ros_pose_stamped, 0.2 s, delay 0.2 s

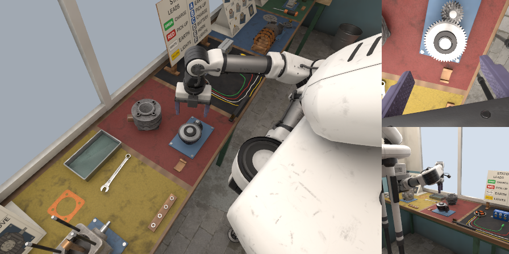R 549 -101 204, 1 0 -100, -78 -63 -1, 90. Base. Camera 234 284 808, 37 -45 -81, -73 -68 5
pose: {position: {x: 0.5491, y: -0.1013, z: 0.2039}, orientation: {x: -0.903, y: 0.430, z: -0.003, w: 0.001}}
gripper: {position: 0.0896}
base: {forward: 0.0000, left: 0.0000, turn_left: 0.000}

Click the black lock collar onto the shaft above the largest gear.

pose: {position: {x: 0.5491, y: -0.1013, z: 0.2119}, orientation: {x: -0.904, y: 0.428, z: -0.001, w: 0.000}}
base: {forward: 0.0000, left: -0.0001, turn_left: 0.000}
